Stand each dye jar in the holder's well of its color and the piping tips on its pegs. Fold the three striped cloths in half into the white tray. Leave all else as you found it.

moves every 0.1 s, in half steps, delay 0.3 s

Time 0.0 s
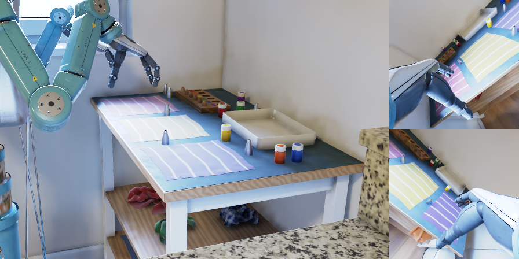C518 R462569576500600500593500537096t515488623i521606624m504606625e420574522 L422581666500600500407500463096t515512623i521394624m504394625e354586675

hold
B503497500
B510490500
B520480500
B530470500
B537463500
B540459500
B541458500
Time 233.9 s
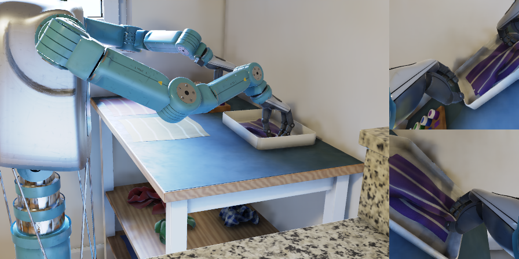C518 R567614606503600500595497531021t515528624i521564626m504565625e493573545 L534593655520598507407521470029t515475625i521431625m504431625e446556693

Rt500505499i500496499m500497499
Rt500498501i500501501m500499500
Rt500502501i500498501m500496500
Rt500502501
Rt500503500i500498500
Rt501509498i500493498m500497499
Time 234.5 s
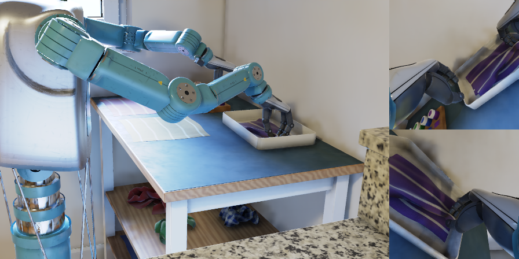C518 R567614606503600500595497531014t515532624i521560625m504562625e493573545 L534593655520598507407521470029t515475625i521431625m504431626e446556693

Rt500502500i500497500m500498500
Rt499503500i500496500m500496500
Rt499501501i500497501
Rt500503500i500495500m500496500
Rt500504500i500494499m500496500
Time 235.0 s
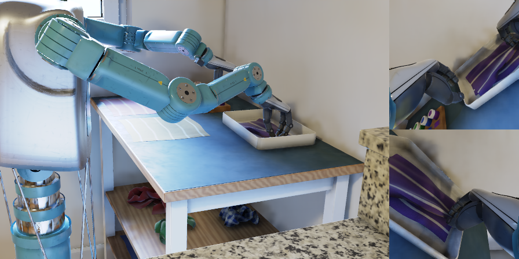C518 R567614606503600500595497531004t516537624i521555625m504557625e493573545 L534593655520598507407521470029t515475625i521431625m504431625e446556693

Rt500505500i500493498m500495500
Rt500504500m500495500
Rt500502499m500494499
Rt501510497i499495498m500496498
Rt502521493i498489496m501494496
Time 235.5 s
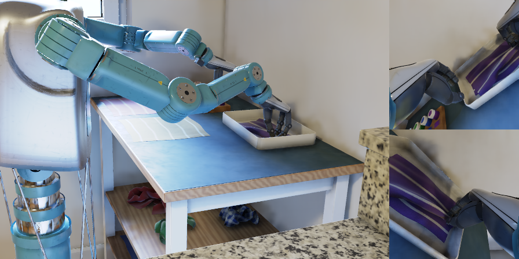C518 R567614606503600500595497531000t515537625i522551626m504553626e493573545 L534593655520598507407521470029t515475625i521431625m504431625e446556693

Rt503530488i498484493m501491495
Rt503531486i498482491m501490494
Ri499482491
Rt504531487
hold
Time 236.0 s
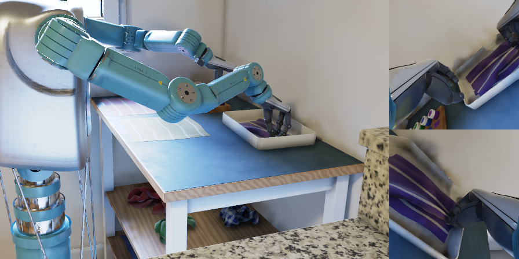C518 R567614606503600500595497531000t514538625i519550625m504552626e493573545 L534593655520598507407521470029t515475625i521431625m504431626e446556693

hold
R504502501
R506504502
R509506505502502501500
R510508503
R510508503
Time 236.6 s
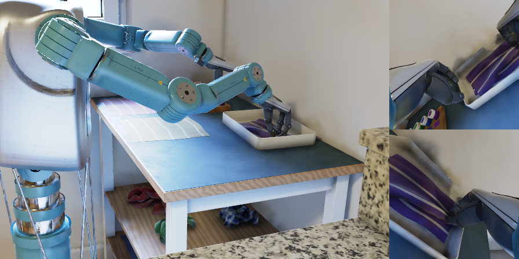C518 R568615606504600500595497531000t515539625i521551626m505553626e493573545 L534593655520598507407521470029t515475625i521431625m504431626e446556693

R510510503
R509508505
R510508503
R508508502501500498500
R504506501
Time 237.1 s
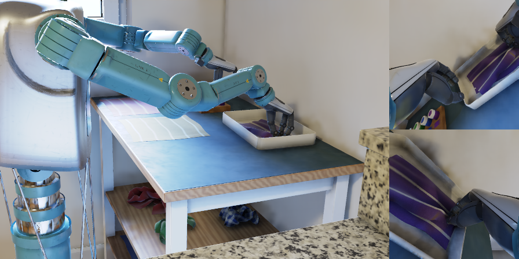C518 R570616607503600501595497530000t515539625i521551626m505553626e493570548 L534593655520598507407521470029t515475625i521431625m504431625e446556693

hold
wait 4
R498504499t503527488i499483492m500490494
R496504499t502517494i500491496m500494497
R494504498t501501498i501506500m499504499
R493504496t501501499i501503500m500501499
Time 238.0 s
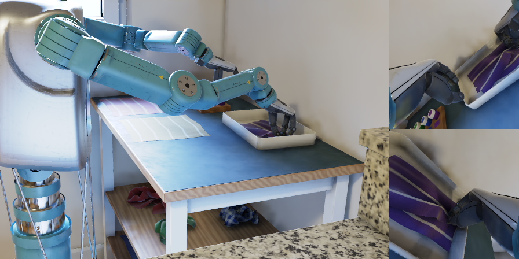C518 R571617607504600502595496530000t515539625i521551626m505553626e493570549 L534593655520598507407521470029t515475625i521431625m504431626e446556693

R493504496t500495499i500508499m500506499
R494502498t500496500i500505499m500503499
R492500498t500489500i500508500m500508500
R490500497t500492500i500503500m500503500
R490502497t500487500i500506501m500507501
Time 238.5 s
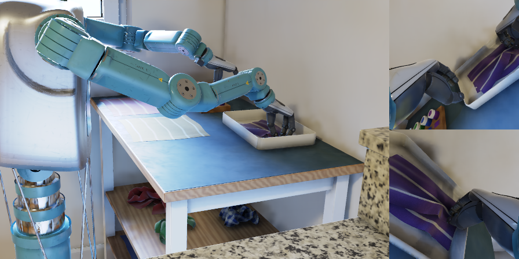C518 R570618607504600501595496530004t515538624i521557625m504558625e493572547 L534593655520598506407521470029t515475625i521431625m504431626e446556693

R490502497t500489500
R489500497
R489502495m500501500
R489502495i500498499m500499499
R489500497t501506500i500495499m500497499
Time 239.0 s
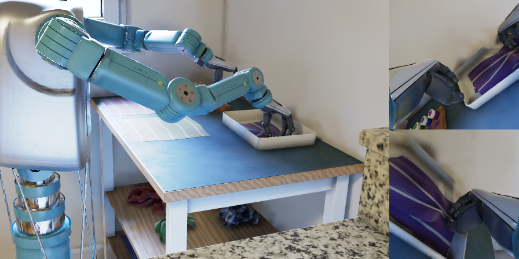C518 R568618606504600501595496530026t515524624i521565626m504566626e492574545 L534593655520598506407521470029t515475625i521431625m504431626e446556693

R490500497t501513499i499492498m500496499
R492502498t502520495i499488496m500494498
R494502498t501518495i499489496m500494498
R498500499t500507498i500496499m500496499
Rt499498501i500501501m500499500
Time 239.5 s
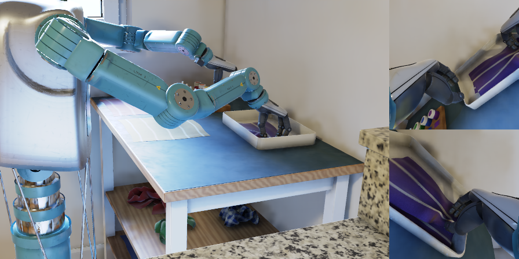C518 R565618605504600501595496530015t516531623i521559624m504563624e491577542 L534593655520598506407521470029t515475625i521431625m504431626e446556693

Rt499496502i500501501m500501501
Rt499495502i500502501
Rt500495502i500502501m500501501
Rt500491502i501511502m500507502
Rt500491502
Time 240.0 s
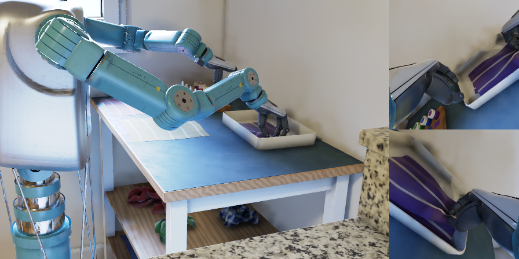C518 R564618605504600501595496530006t515536622i520556623m504559624e491577542 L534593655520598507407521470029t515475625i521431625m504431625e446556693

Rt500492502
Rt500494501m500502500
hold
Rt500496500
hold
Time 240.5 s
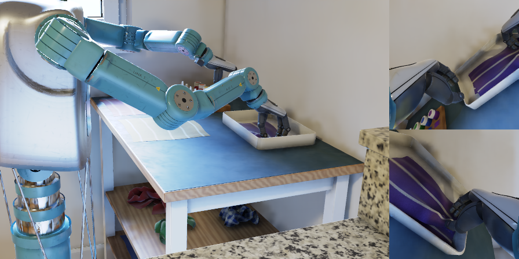C518 R564617605504600501595496530024t515527625i521566625m504566626e491577542 L534593655520598507407521470029t515475625i521431625m504431626e446556693

R502502501
R506502502499500502500t500499500
R510502503
R511502503499500502500t500501500
R511502503499500504500
R513502504t500502500
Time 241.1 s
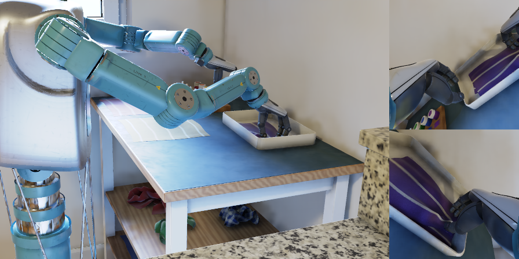C518 R565617605503600501595497530027t515524624i521567625m504566625e491576543 L534593655520598507407521470029t515475625i521431625m504431626e446556693

R513502504499500502500
R513502504499500502500t500502500
R513502504499500502500t500502500
R513502504499500502500t500502500
R511502505499500502500t500502500
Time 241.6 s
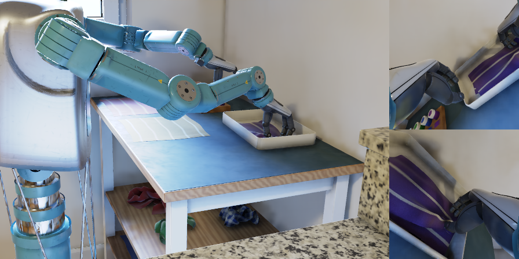C518 R568618606500600500595500530026t515526624i521567625m504566625e493571548 L534593655520598507407521470029t515475625i521431625m504431625e446556693

R511502505499500502500
R511502503499500502500e509470517
R511502503499500502500e507468517
R508502500
hold
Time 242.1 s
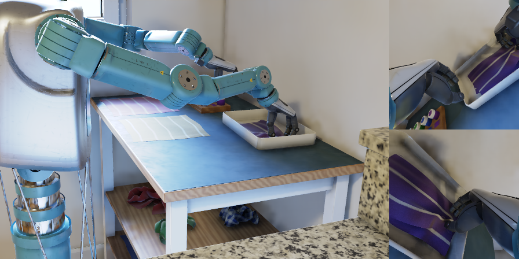C518 R571618608498600500595502531024t515527624i521566625m504566625e494565553 L534593655520598507407521470029t515475625i521431625m504431626e446556693

Ri499500500
Rm500501500
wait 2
Rt500498500i500502500m500503500
R496502499t500497500i500503500m500504500
Rt500495500i501505500m499506501
R497502497
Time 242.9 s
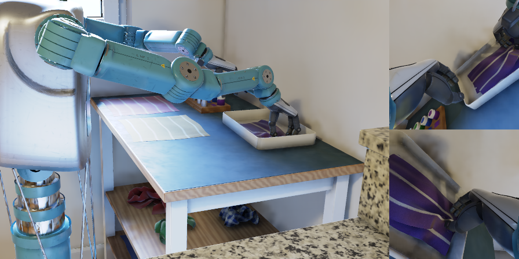C518 R572618608497600500595503531024t515527624i521566625m504567625e494562554 L534593655520598507407521470029t515475625i521431625m504431625e446556693

R494502498t500494500i501506500m500506501
R494502498i500504500
R494502498t500496500i500504500m500506500
R496502499499500502500m500506500
R496502499t500497500i500502500m500506500
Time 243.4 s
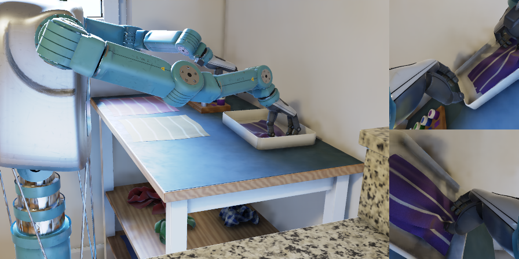C518 R571618607498600500595502531036t515521624i521573625m504573625e495564552 L534593655520598507407521470029t515475625i521431625m504431626e446556693

R496502499i500502500m500506500
R495502496t500497500i500503500m500505500
Ri499503500
R498502499
Rm500501501
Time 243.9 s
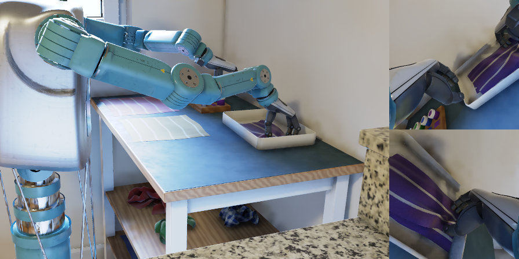C518 R570618607497600499595503530047t515517624i521577625m504581625e495566550 L534593655520598507407521470029t515475625i521431625m504431625e446556693

Rm500500501
Rm500499501
hold
Ri501499500m501498500
hold
Rm500498500
Rm500498500
R498500499500500500500t501501500i500499500m499500500
R498494499t501506500i500496500m500499500
R500486500501500498500t500501500i500499500
R500478500t500507499i500496500m500497500e506494487
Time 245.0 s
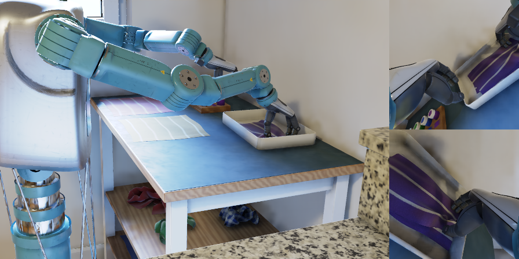C518 R570618607497600499595503530048t515516624i521578625m504579625e495567549 L534593655520598507407521470029t515475625i521431625m504431626e446556693

R500478500501498498500t500499500i500499500m500498500
R499482502501498498500t500502500i500498500m500499500
R499490502501500498500t500497500i500501500m500498500
R500494500
Rm500499500
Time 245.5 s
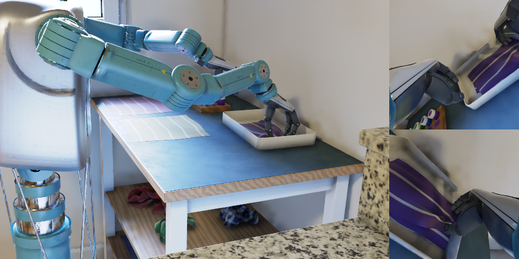C518 R569613607499600500595501531041t515520624i521575625m504577625e496566547 L534593655520598507407521470029t515475625i521431625m504431626e446556693

hold
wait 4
R502504499t500502500i500499500
R507510498t500507500i500496500m500498500
R507514498t500502500i500499500m500499500
R507514498t500499500
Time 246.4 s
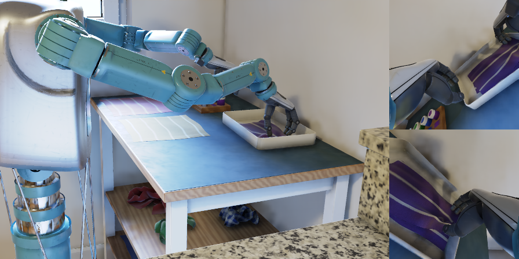C518 R570613607500600500595500531042t515518624i521575625m504575625e496566547 L534593655520598507407521470029t515475625i521431625m504431626e446556693

R506514500
R504512501
R502510501
R501510498
R500508500
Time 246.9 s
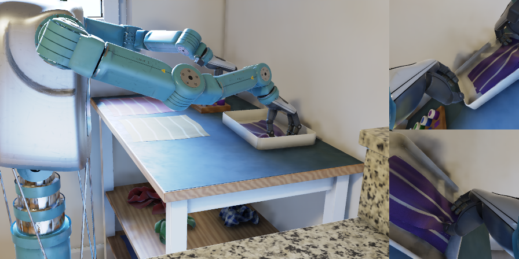C518 R571616606499600500595501531040t515520624i521574625m504574625e495566548 L534593655520598507407521470029t515475625i521431625m504431626e446556693

R500508500
hold
hold
hold
R498502499t500498500i500502500m500503500
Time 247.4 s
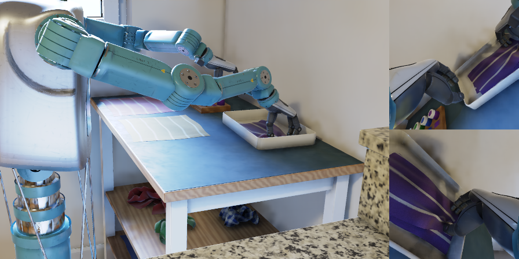C518 R571618606500600500595500531040t515519624i521574625m504574625e495566549 L534593655520598507407521470029t515475625i521431625m504431626e446556693

R496502499t500496500i499504500m500505500
R494502498t500495501i499505500m500506501
R494502498t501495501i500504500m500505501
R496502499t501494500i500505500m500506501
R496504499t501495500i500502500
R494504498t500493499i500503500m500507500
R495504496t500494500m500507500
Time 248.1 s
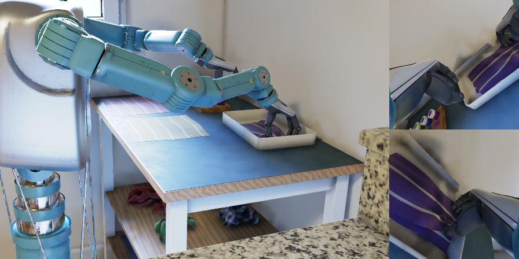C518 R570618606500600500595500531049t515515625i521579625m504579625e495567548 L534593655520598507407521470029t515475625i521431625m504431626e446556693

R497504497t500494500i500503500m500507500
R497502497t500494500i500503500m500507500
R496502499t500495500i500503500m500507501
R494502498t500494499i500504500m500507500
R494502498
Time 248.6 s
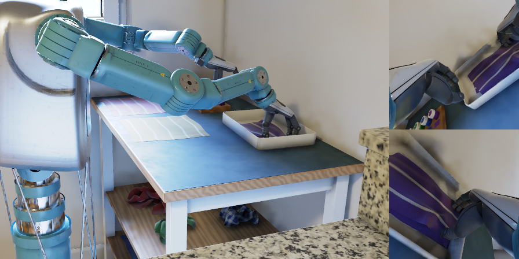C518 R569618606500600500595500531063t515507624i521584625m504586625e495569546 L534593655520598507407521470029t515475625i521431625m504431626e446556693

Rt500499500m500504500
R498502499t500502501i500498500
Rt500509501i500494500m500497501
Rt501515500i500491500m500494500
Rt501518500i500489500m500492500
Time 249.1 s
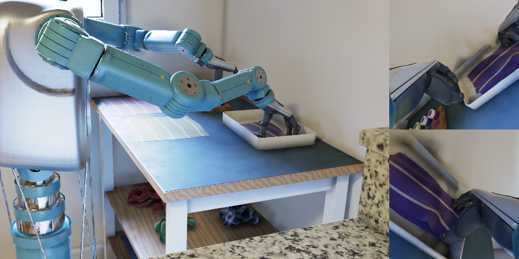C518 R568618605500600500595500531074t515501624i521588625m504593625e494570545 L534593655520598507407521470029t515475625i521431625m504431626e446556693

Rt500513499m500492500
Rt500507499i500494499m500493500
Ri500496499m500493500
Ri500497500m500494500
Rt500499500
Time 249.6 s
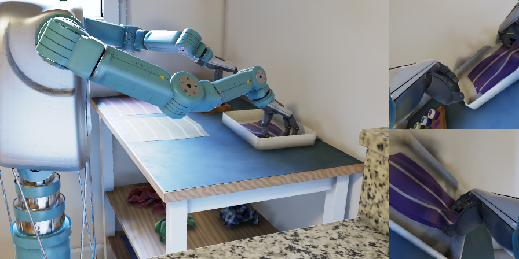C518 R568618605500600500595500531047t516519624i521576625m504586625e495570545 L534593655520598507407521470029t515475625i521431625m504431625e446556693

hold
Rm500498500
hold
Rt499498500
hold
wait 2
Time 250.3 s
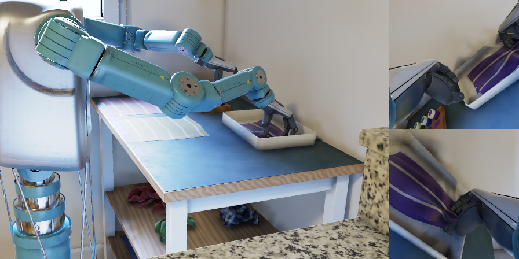C518 R568618605500600500595500531040t515519624i521572625m504577625e494570545 L534593655520598507407521470029t515475625i521431625m504431626e446556693

R500500500
Rt500500501
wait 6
R500498500t500499500i500501501
R500496500i500502501
R500494500t500493500i500509500m500505501
R500492500t500498500i500504500m500501501
R500492500t500496500i500505499m500502500
R502492499t500501500i500499500m500498500
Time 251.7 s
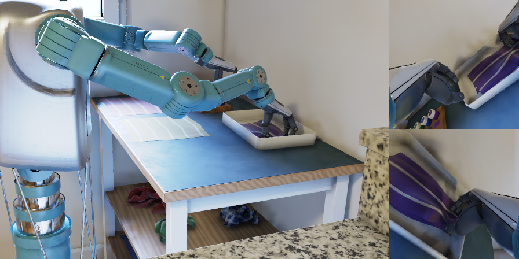C518 R568617605499600500595501531042t515518624i521573626m504577625e495570545 L534593655520598507407521470029t515475625i521431625m504431626e446556693

R502488499
R500482500
R498468499
R498454499501500498500
R492446498502500494500
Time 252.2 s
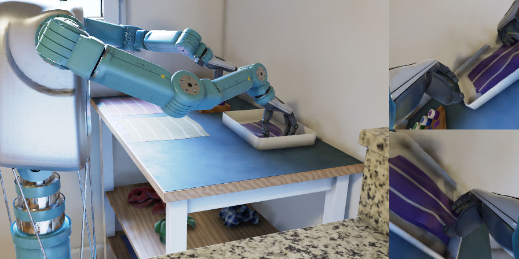C518 R568615605500600500595501531047t515516624i521577626m504578625e495569544 L534593655520598507407521470029t515475625i521431625m504431626e446556693

R483442493503500490500
R472442488505500485500
R465444485508500481500e501518446
R466452488507500483500
R472460490504500487500
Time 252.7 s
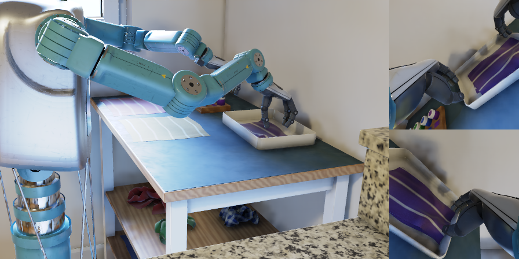C518 R566602604505600502595495531046t515516624i521577626m504578626e496570537 L534593655520598506407521470029t515475625i521431625m504431626e446556693

R479474494503500490500
R487484496502500494500
hold
hold
R500500500
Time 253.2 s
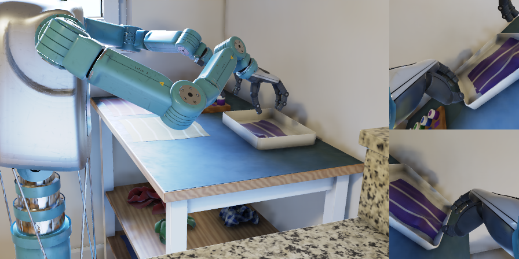C518 R559591602518598506593480530046t515516624i521577626m504578626e496573529 L534593655520598506407521470029t515475625i521431625m504431625e446556693

hold
hold
B496500500
B486499500
B471498500
R496496499501500498500 L494496498500500500500 B457497501
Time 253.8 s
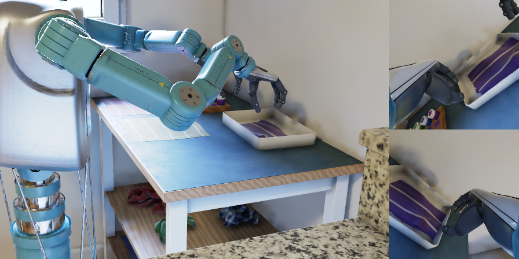C518 R558591601519598506593480530046t515516624i521577626m504578626e495573529 L534594655520598506407521470029t515475625i521431625m504431626e445556693

B447497501
B444497501
B446497500
R500500500 B452497500
B462497501
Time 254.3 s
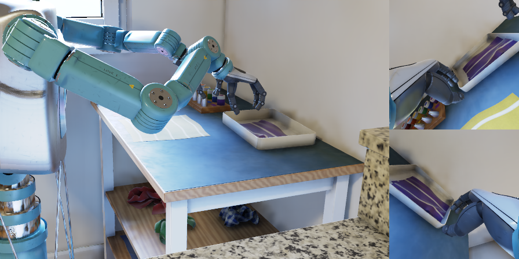C518 R536590594519598506593480530046t515516625i521577626m504578626e474573521 L512593647520598506407521470029t515475625i521431625m504431626e423556685

B476498501
hold
hold
hold
hold
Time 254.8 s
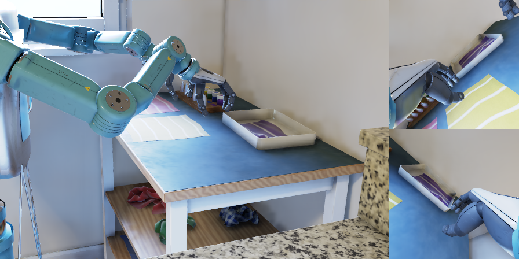C518 R519590587520598507593479530046t515516625i521577626m504578626e457573515 L494593641520598507407521470029t515475625i521431625m504431626e406556679

hold
hold
hold
R495502503 L496502501
R488504505t500501500i500499500m500499500 L491502503
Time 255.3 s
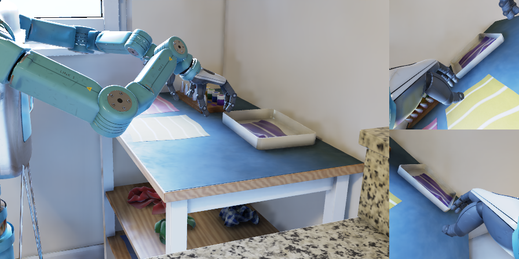C518 R520590588519598506593480530046t515516624i521577626m504578626e458573515 L496593642520598506407521470029t515475625i521431625m504431626e407556679

R476508510499500502500 L481506509499500502500
R467512513499500504500t500502500i500499500m500498500 L472508510499498504500
R454516520498500506500t500504499i500497499 L462512514498498506500
R444518525498502506500t500502500i500498500m500498500 L455516518498498506500
R437520529498502506500t500503500i500497500 L450518520498498506500
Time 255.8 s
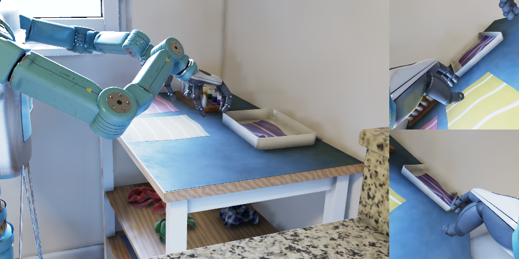C518 R516592590518598506593481531044t515517625i521576626m504576625e457574516 L492594643519598506407520469029t515475625i521431625m504431626e404556681

R434522530496500505500t500507499i500495499m500497499 L446518521498498506500
R432522530496500507500t500502500i500498500m500499500 L446518521498498506500
R432524530498500508500t500506499i500496499m500497499 L445518523498498508500
R432524530498500508500t500499500i500501500m500500501 L445520523498498508500
R433524530498502506500t500504500i500497500m500498500 L444520521498500508500e455492526
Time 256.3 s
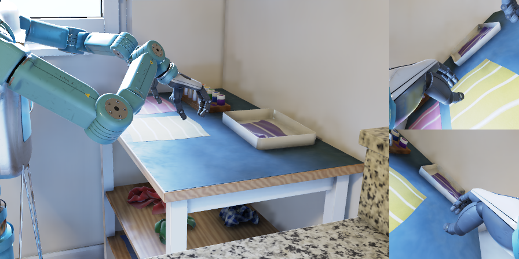C518 R499597597513599504594486530034t515523624i521571625m504573625e453579521 L478599648514599505407515467029t515475625i521431625m504431626e395558688

R432522532498502506500t500498500i500501500m500501500 L444520521496500505500e453490523
R433522530498500508500t500505499i500497500m500498499 L446518521496498505500
R433522530498500508500t500499501i500500501m500498500e483512528 L446520521498498508500
R432524530498500506500t500502500i500499500m500499500e481510530 L446520521498498508500
R440528526498500506500t500509498i500494498m500496499 L446524521498498506500
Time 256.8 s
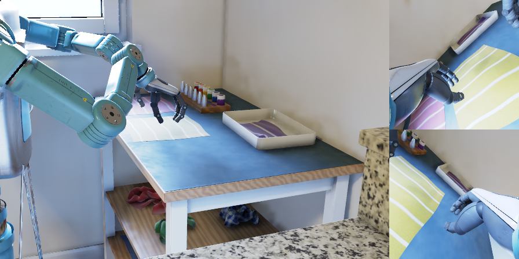C518 R481603605507600502595492530031t516525624i521570625m504572625e447584528 L463604654509600503406509466029t515475625i521431625m504431626e382556695

R449530522498500506500t500501500i500499500m499500500 L451528518498498506500
R462534516t500496501i500502501m500499501 L461534513
R474534511m500500501 L474534511
R481532507 L481532507
R488528505 L486528504
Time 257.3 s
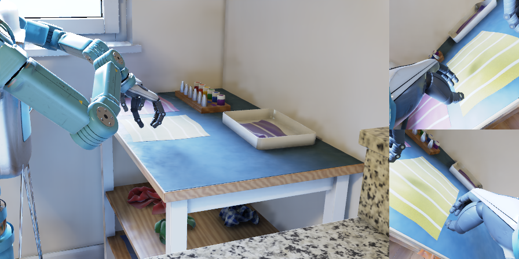C518 R466611611503600501596497529025t515528624i521567625m504570625e442588534 L450611658504600501407504464029t515475625i521431625m504431626e371555698

R493522502 L493522502
R496516501 L496516501
L498508501
R498502499
hold
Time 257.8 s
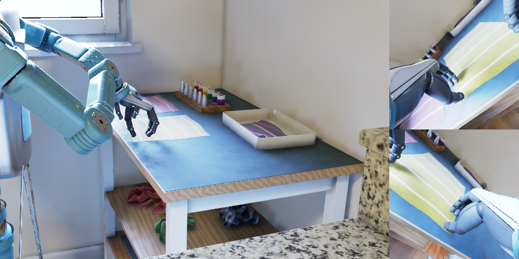C518 R463617612503600501596497529030t515525624i521569625m504569625e439591534 L447617660503600501407504464029t515475625i521431625m504431626e368557698

R500500500
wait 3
R500502500 L500502500
R500506500 L500506500
R498508499 L500508500
R498508499 L501506498
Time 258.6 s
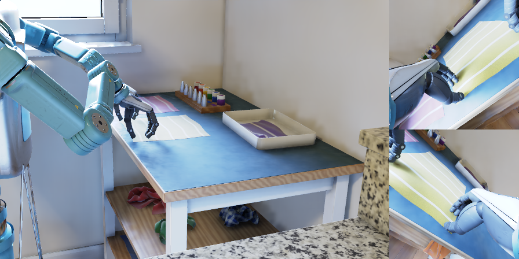C518 R463618612503600501596497529030t515525624i521569625m504569625e438591534 L447618660503600501407504464029t515475625i521431625m504431626e367557698

hold
L500506500
Rt500502500i500498500m500498500 Lt501498500i500503500m500502500
Rt500505499i500497499 Lt501495499m500502499
Rt500502500i500498500m500498500 Lt501498500i500502500m500502500
Rt500503500i500498500 Lt501497500i500501500m500501500
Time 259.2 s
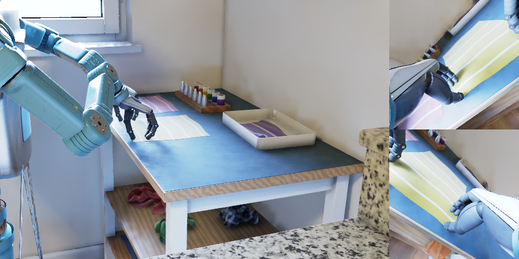C518 R463619612503600501596497529029t515525624i521569625m504569625e438592533 L447619660503600501407504464029t514475625i521431625m504431626e368558698

R502504501t501512498i500493499m500496499 Lt502489497i500506498m500503499
Rt502522493i500487496m500493497 Lt501497500i500502500m500501500
Rt502525491i500485495m500492497 Lt501490497i499506498m500504499
Rt501514495i500492497 Lt502485495i499509497m500505498
Rt498485505i500510503m500504502
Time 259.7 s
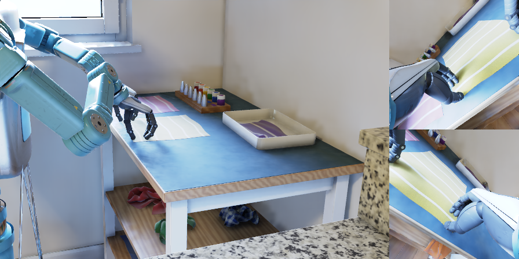C518 R463619612503600501596497529018t515530624i521562625m504565625e438592533 L447619660503600501407503464019t515469623i521437624m504434625e368558698

Rt499485505i500508503m500505502 Lt502485495i500509497m500505498
Rt499488504m500503502 Lt501490497i500507498m500504499
Rt500494502 Lt501493498
Rt500500501m500501501 Lt499514505i500493503m500496503
Rt500504500i500497500m500499500
